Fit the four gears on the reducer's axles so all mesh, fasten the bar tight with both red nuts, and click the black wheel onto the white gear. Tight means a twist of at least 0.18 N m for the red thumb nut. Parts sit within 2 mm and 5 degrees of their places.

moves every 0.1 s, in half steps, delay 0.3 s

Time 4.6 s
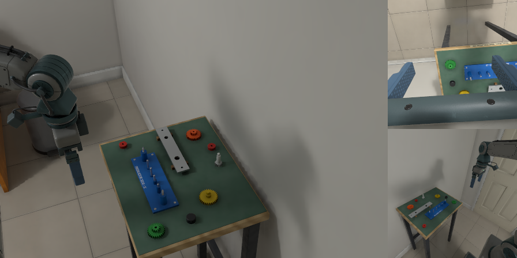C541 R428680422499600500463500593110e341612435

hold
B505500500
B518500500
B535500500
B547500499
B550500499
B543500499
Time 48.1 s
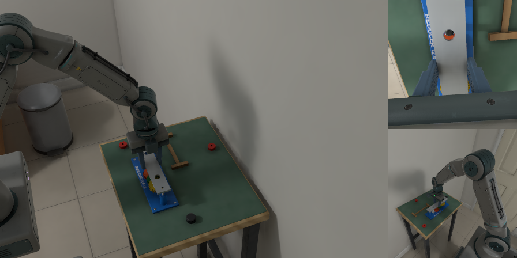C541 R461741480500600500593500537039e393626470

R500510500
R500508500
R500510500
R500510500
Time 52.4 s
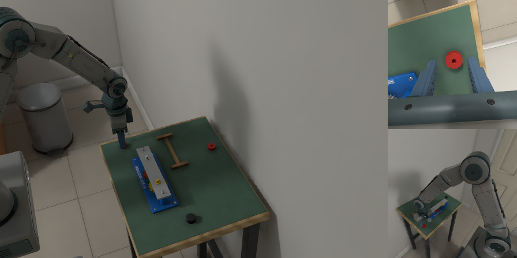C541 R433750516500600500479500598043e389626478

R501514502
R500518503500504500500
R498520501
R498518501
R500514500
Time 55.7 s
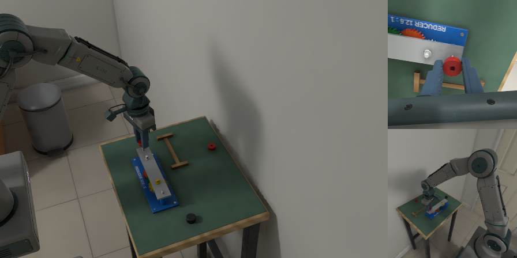C541 R453737500500600500439500580026e393624465

R502504499
R499508498
R499510498
R500510500502500499500
R500510500
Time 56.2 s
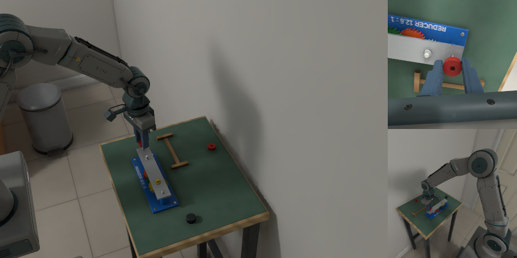C541 R453738499500600500440500580026e393624465

R500510500
R500510500
R500510500
R500510500
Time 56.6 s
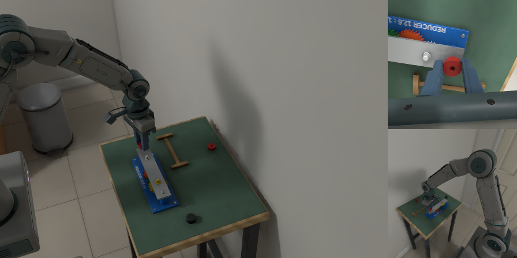C541 R453740499500600500440500580026e394625465

R500508500
R500506500
hold
hold
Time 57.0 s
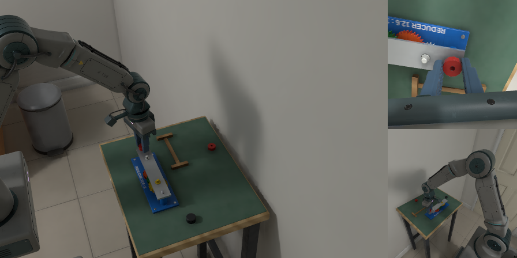C541 R453742499500600500440500580026e395626466

R500502500500546500500
R500502500500592500500
R500502500500614500500
R500502500501616502500
R500502500501616502500
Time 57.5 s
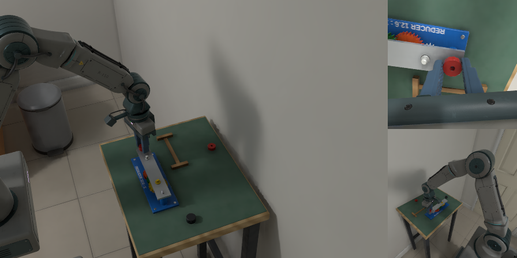C541 R453742499500600500448500586026e395626466

R500502500500616500500
R499502498500616500500
R499502498503616500500
R499504498502616499500
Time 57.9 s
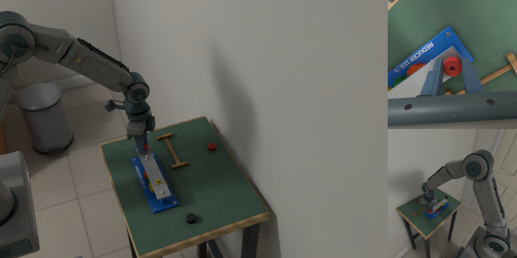C541 R453742500500600500526500596026e392626472

R499504498500616500500
R499504498500618500500
R499504498500618500500
R499504498500616500500
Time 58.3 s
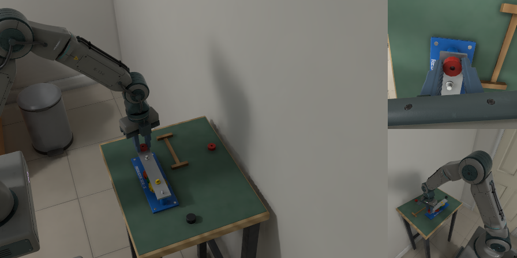C541 R453742500500600500593500537026e388627479

R499504498500614500500
R499504498500602500500
R499504498500584500500
R499504498500558500500
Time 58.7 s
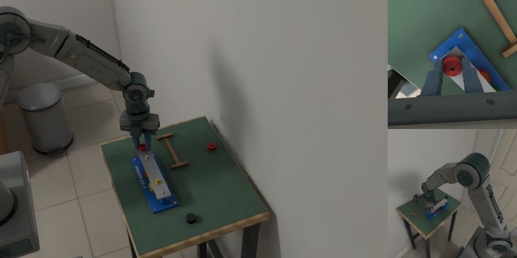C541 R453742500500600500590500457026e385628486

R497504500501534502510
hold
R499502498500504500500
hold
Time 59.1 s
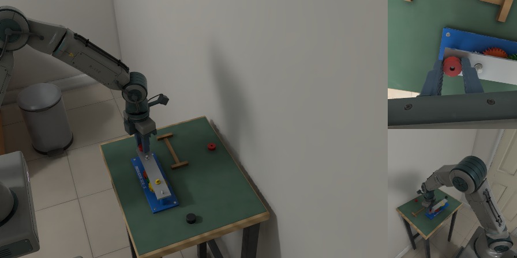C541 R453742500500600500557499418026e384629490

R500498500500494500500
R500500500500454500500
R500500500500412500500
R500500500500388500500
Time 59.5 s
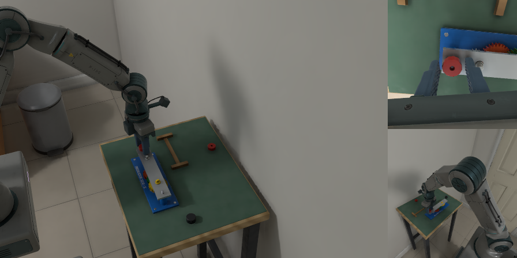C541 R453742499500600500554500416036e384629490

R500500500500384500500
R500500500500384500500
R499500498500384500500
R502498499500384500500
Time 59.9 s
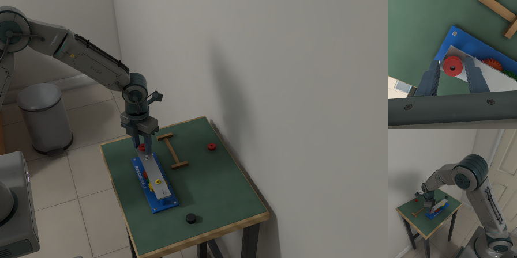C541 R453742499500600500588500453036e386628485

R502498499500384500500
R500500500500384500500
R500500500500384500500
R500500500500384500500
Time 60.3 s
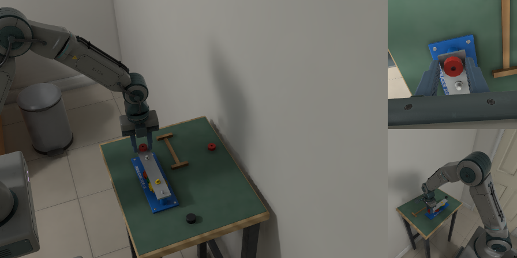C541 R453742499500600500590500544036e389626477

R500500500500384500500
R500500500500384500500
R500500500500384500500
R500500500500384500500
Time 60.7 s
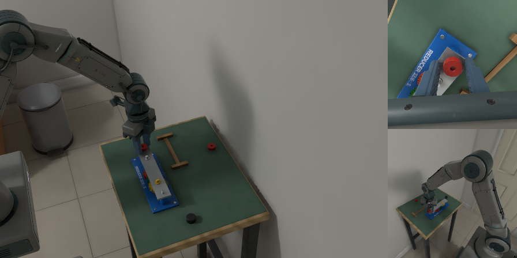C541 R453742499500600500538500592036e392626473

R500500500500384500500
R500500500499384498500
R500500500499384498500
R499500498500384500500
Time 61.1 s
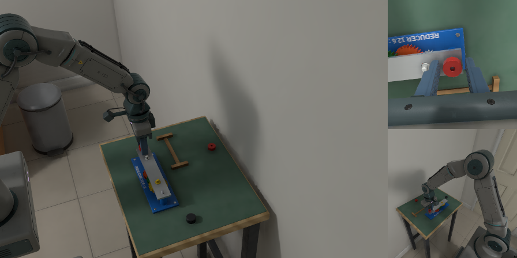C541 R453742499500600500457500590036e394626467

R499500498500384500500
R502500499500384500500
R500500500499384498500
R500500500499384498500
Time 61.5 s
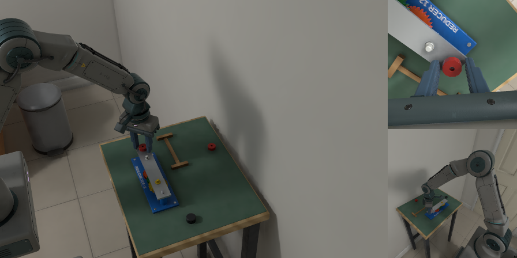C541 R453742499500600500402500519036e398626460

R500500500499384498500
R500500500498384501500
R500500500498388501500
R500500500500400500500
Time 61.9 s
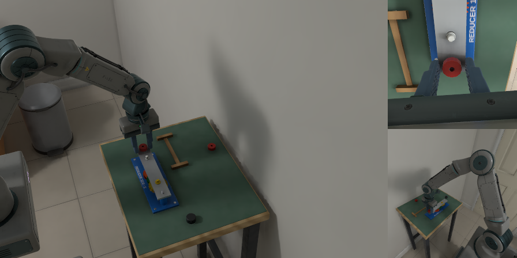C541 R453742499500600500414500449036e401627456

R500500500500418500500e517510470
R500498500500444500500
R502498499500468500500
R500498500500486500500
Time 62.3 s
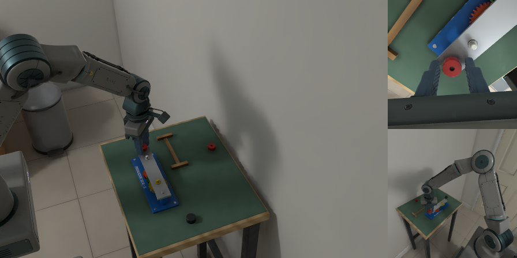C541 R453742499500600500483500401036e405630448

hold
hold
R500500500500502500465
hold
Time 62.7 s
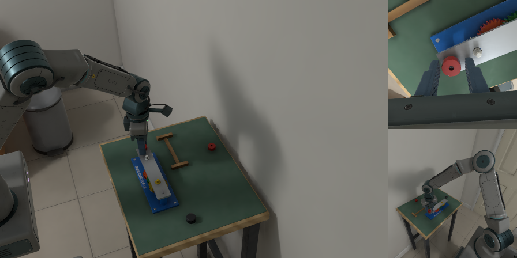C541 R453742499500600500505500400036e406630447

R499500498500500500500
hold
hold
hold
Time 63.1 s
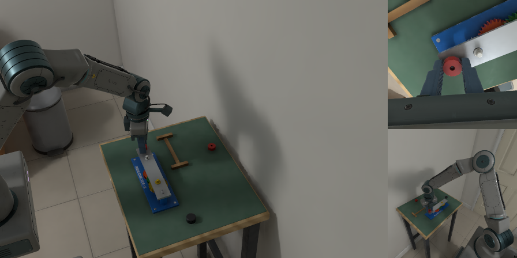C541 R453742500500600500504500400026e406630447

R499500498500546500500
R499500498500592500500
R499500498500616500500
R499500498502618499500
R499500498502618499500
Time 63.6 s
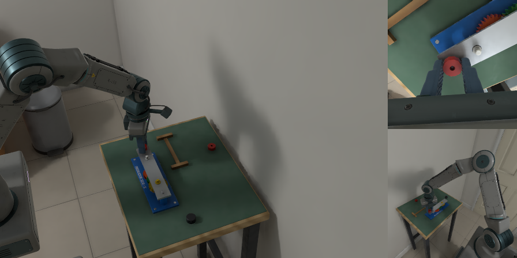C541 R453742500500600500474500403026e405629449

R499500498503618500500
R499500498503618500500
R499500498500616500500
R499500498500616500500
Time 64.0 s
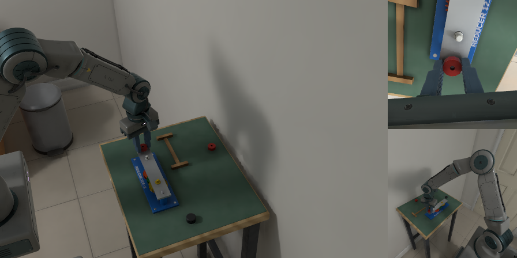C541 R453742500500600500416500445026e402628454

R499500498500618500500
R499500498500618500500
R499500498500616500500
R499500498501616502500
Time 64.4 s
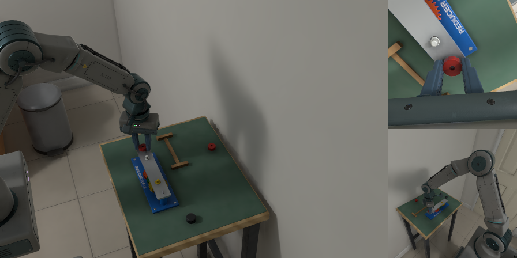C541 R453742500500600500403500525026e398626460

R499500498501616502500
R499500498501616502500
R499500498501616502500
R499500498501616502500
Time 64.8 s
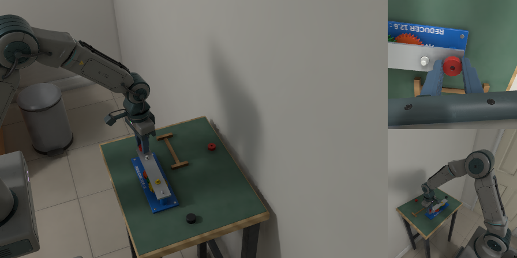C541 R453742500500600500463500593026e394626468

R499500498501616502500
R499500498502618499500
R499500498502618499500
R499500498503616500500
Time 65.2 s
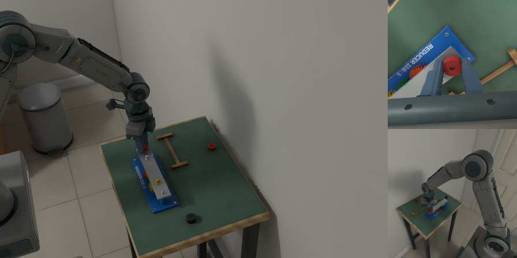C541 R453742500500600500544500590026e391626473

R499500498503616500500
R499500498500616500500
R499502498500616500500
R499502498500616500500
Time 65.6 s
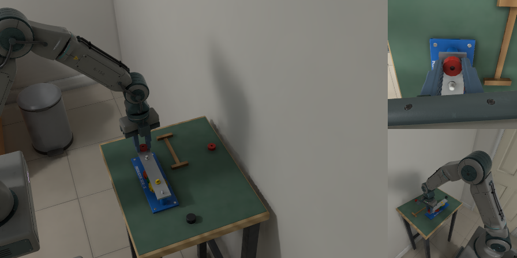C541 R453742500500600500593500538026e389626478

R499502498500614500500
R499502498500602500500
R499502498500584500500
R499502498501556502500
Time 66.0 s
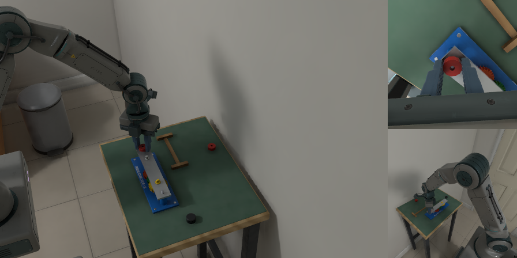C541 R453742500500600500586500448026e386628485

R499502498501532502510
hold
R498500501500504500500
hold
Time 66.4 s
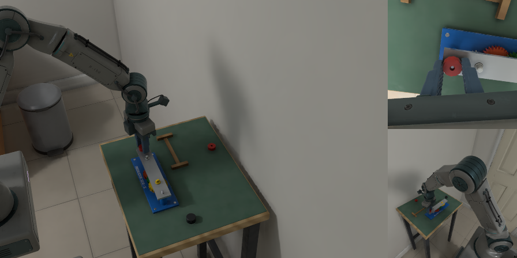C541 R453742499500600500555500416035e384629489

R500500500500492500500
R502500499500452500500
R502500499500410500500
R500498500500388500500
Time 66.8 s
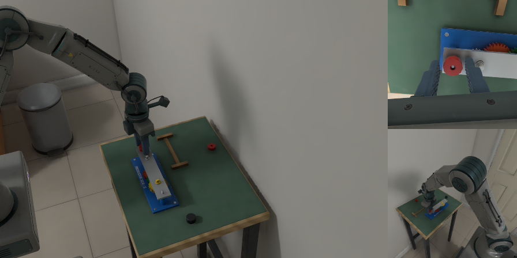C541 R453742499500600500555500416036e384629489

R500498500500384500500
R500500500500384500500
R500500500500384500500
R500500500500382500500
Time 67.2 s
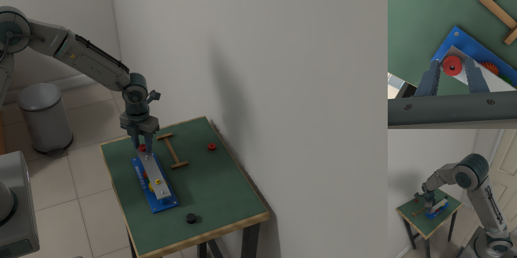C541 R453742499500600500593500463036e386628485

R500498500499382498500
R500500500499384498500
R500500500500384500500
R499500498500384500500
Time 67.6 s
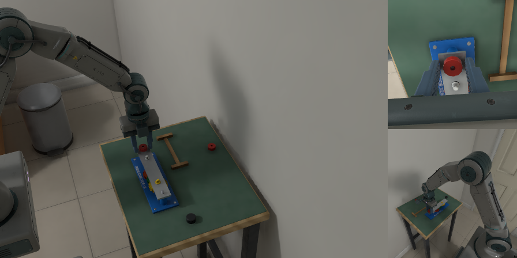C541 R453742499500600500584500554036e389626477

R499500498500384500500
R500500500500384500500
R501500502500384500500
R502500499498384501500
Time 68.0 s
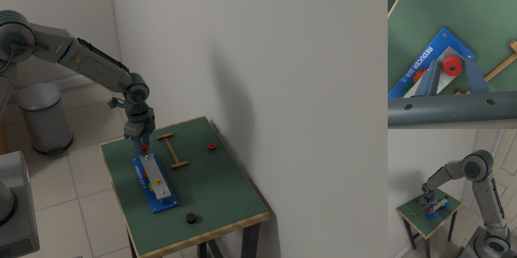C541 R453742499500600500517500599036e392625471

R499500498497382500500
R500500500499382498500
R500498500500384500500
R500500500500384500500
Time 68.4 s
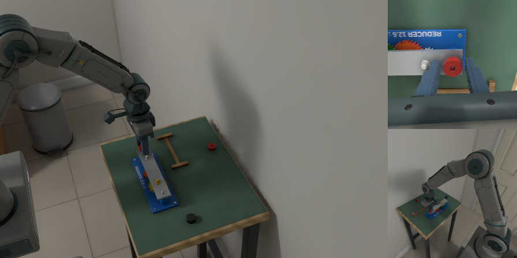C541 R453742499500600500438500579036e395626466

R500500500500384500500
R500500500500384500500
R500500500500384500500
R500500500499382498500
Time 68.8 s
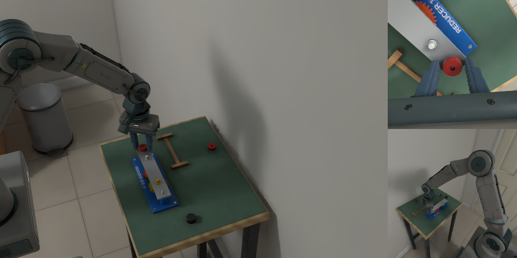C541 R453742500500600500400500507036e398626460

R499500498499382498500
R499500498500384500500
R502500499500386500500
R503500500500400500500e522514466
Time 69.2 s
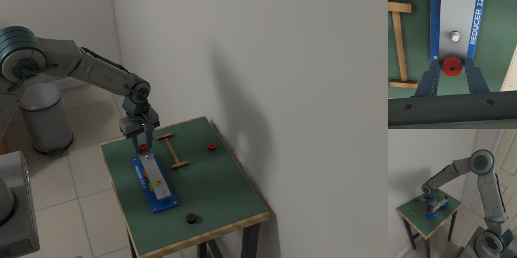C541 R453742500500600500428500430036e402628454

R500500500500418500500
R499500498500444500500
R500500500500468500500
R498500501500486500500
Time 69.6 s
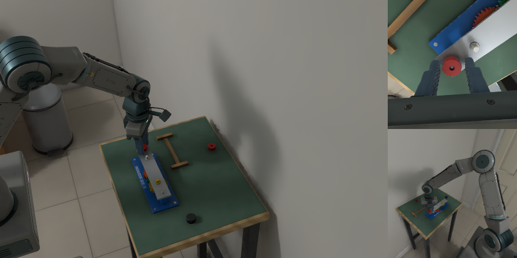C541 R453742499500600500492500400036e406630448

hold
R500500500
R500500500500500500465
hold
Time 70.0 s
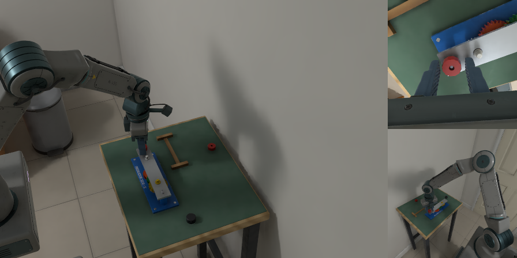C541 R453742499500600500507500400036e406631446

hold
hold
hold
hold
R499500498500548500500
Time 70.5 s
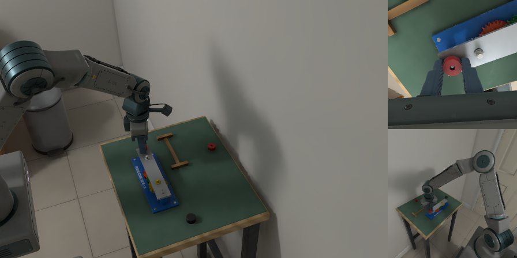C541 R453742500500600500507500400026e406631446

R499500498500594500500
R499500498500616500500
R499500498500618500500
R499500498501618502500
R499500498501618502500
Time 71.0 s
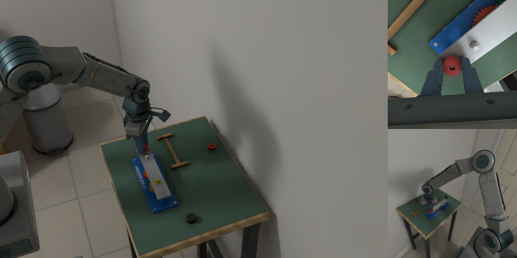C541 R453742500500600500457500410026e404629451

R499500498501618502500
R499500498500618500500
R499500498500618500500
R499502498501618502500
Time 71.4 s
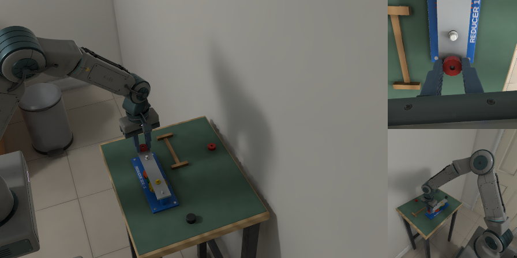C541 R453742500500600500404500472026e400627457

R499502498501618502500
R499502498501618502500
R499502498501618502500
R499502498501618502500
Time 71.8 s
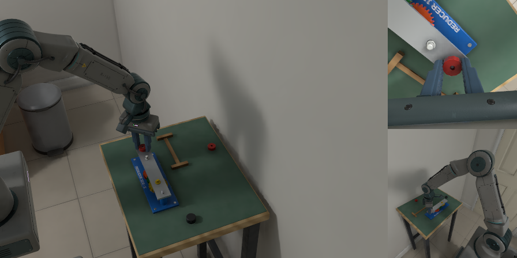C541 R453742500500600500410500543026e397626462

R499502498501618502500
R499502498501618502500
R499502498501618502500
R499502498501618502500
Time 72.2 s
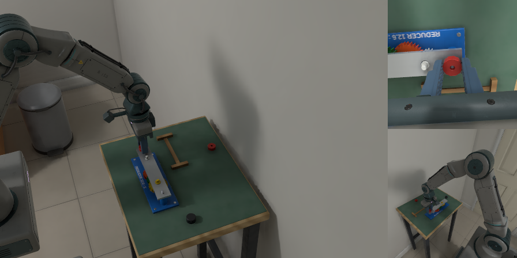C541 R453742500500600500482500598026e394626469

R497502500501618502500
R497502500503618500500
R497502500503618500500
R497502500503618500500
